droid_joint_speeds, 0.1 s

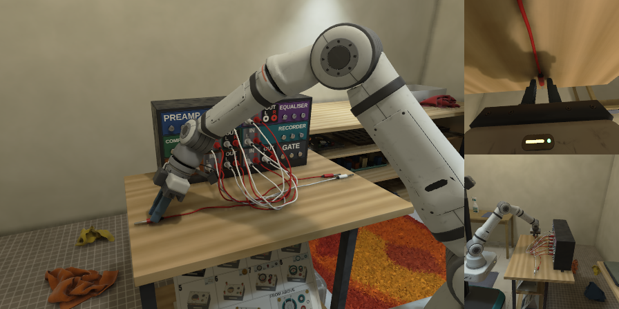R joints -40 33 92 40 41 -82, 516 489 23, -4 53 -85, -100 -8 0, 21. Torso joints 300. Base. Camera -156 487 422, 90 -27 -35, -29 -96 -1

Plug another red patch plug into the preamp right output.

[0.01, 0.03, 0.01, 0.03, -0.01, -0.05, 1.00, 0.000, 0.000, 0.000, 0.00]
